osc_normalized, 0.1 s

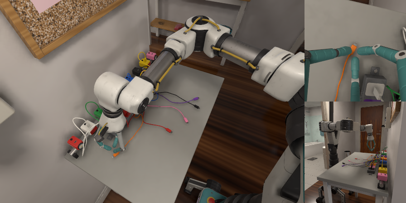R 555 59 72, 10 24 -97, 94 -34 1, 11, tips 0 -14 198, 10 5 198, -10 5 198. Base. Camera 277 201 681, 32 -53 -79, -88 -47 -4

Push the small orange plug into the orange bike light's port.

[0.005, 0.002, -0.051, -0.080, 0.034, 0.000, 0.75, 0.000, 0.000, 0.000, 0.000, 0.000, 0.000, 0.000, 0.000, 0.000, 0.000, 0.000, 0.000]
